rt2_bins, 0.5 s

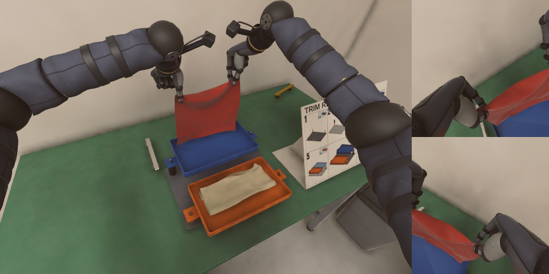R 715 -50 307, -6 11 -99, 89 45 0, 0, tips 14 32 124, 19 46 124, 6 45 63, -10 43 56, -22 42 51. L 635 117 291, 5 -11 -99, -89 -45 1, 1, tips 15 -26 124, 19 -40 122, 7 -45 63, -10 -43 56, -22 -42 51. Base. Head 3 45. Camera 131 4 615, 71 4 -71, 5 -100 0

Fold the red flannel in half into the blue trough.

0 105 117 102 128 128 128 255 128 128 128 128 127 128 128 128 128 128 128 128 128 128 128 107 118 100 128 128 128 255 128 128 128 128 128 128 128 128 128 128 128 128 128 128 128 128 128 128 128 128
